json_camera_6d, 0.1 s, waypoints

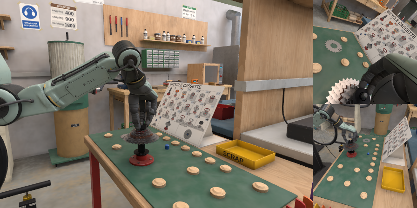R -55 70 719, 1 99 17, 37 -16 91, 31, tips 20 31 148, 31 82 149, 8 81 149, -13 52 68. Base. Camera 340, 0 -98 -18
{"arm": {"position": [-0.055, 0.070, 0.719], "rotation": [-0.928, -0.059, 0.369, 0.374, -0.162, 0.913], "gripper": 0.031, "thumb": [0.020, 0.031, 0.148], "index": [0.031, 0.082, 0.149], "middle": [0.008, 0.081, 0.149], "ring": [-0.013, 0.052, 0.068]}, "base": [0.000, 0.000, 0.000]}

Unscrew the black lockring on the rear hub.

{"arm": {"position": [-0.053, 0.071, 0.719], "rotation": [-0.942, 0.054, -0.332, -0.336, -0.170, 0.926], "gripper": 0.016, "thumb": [0.020, 0.050, 0.143], "index": [0.029, 0.070, 0.147], "middle": [0.008, 0.072, 0.146], "ring": [-0.013, 0.052, 0.068]}, "base": [0.000, 0.000, 0.000]}
